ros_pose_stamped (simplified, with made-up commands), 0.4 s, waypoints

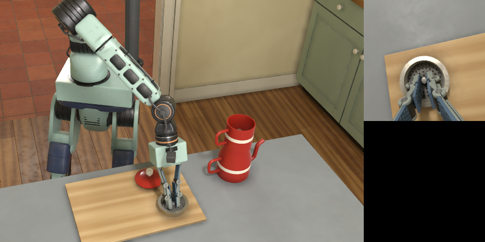R 505 353 36, 32 18 -93, 48 -88 0, 11. Camera 1542 387 1094, -80 -2 -59, -8 99 7
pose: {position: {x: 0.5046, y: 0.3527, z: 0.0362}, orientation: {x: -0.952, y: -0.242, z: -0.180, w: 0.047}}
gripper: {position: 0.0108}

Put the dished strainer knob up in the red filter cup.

pose: {position: {x: 0.5046, y: 0.3527, z: 0.0562}, orientation: {x: -0.952, y: -0.242, z: -0.180, w: 0.045}}
gripper: {position: 0.0003}
